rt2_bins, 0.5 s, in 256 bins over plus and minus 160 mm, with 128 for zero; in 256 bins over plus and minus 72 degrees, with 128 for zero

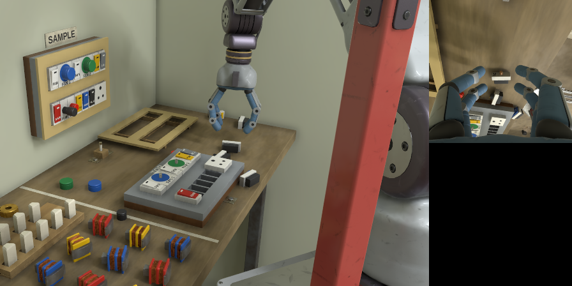R 896 -100 840, -7 5 -100, -57 -82 0, 52, tips 18 -34 147, 18 34 147, -18 34 147, -18 -34 147. Base. Camera -35 469 1265, 80 -45 -40, -47 -88 5

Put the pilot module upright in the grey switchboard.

0 127 127 99 128 128 128 160 128 131 128 128 125 128 128 125 128 128 131 128 128 128 128
